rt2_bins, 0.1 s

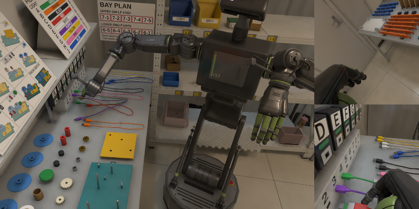R 286 -715 61, 14 -54 -83, -96 -26 1, 2, tips 16 34 124, 16 58 126, 7 45 63, -10 43 56, -22 42 51. L 460 177 373, 0 0 -100, -100 0 0, 96, tips 15 12 123, 21 -106 124, 4 -106 125, -13 -107 122, -28 -104 102. Base. Camera 1153 124 889, -73 -32 -60, -44 90 6

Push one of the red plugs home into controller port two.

0 130 122 125 129 129 130 255 128 130 127 128 126 127 128 128 128 128 128 128 128 128 128 128 128 128 128 128 128 0 128 128 128 128 128 128 128 128 128 128 128 128 128 128 128 128 128 128
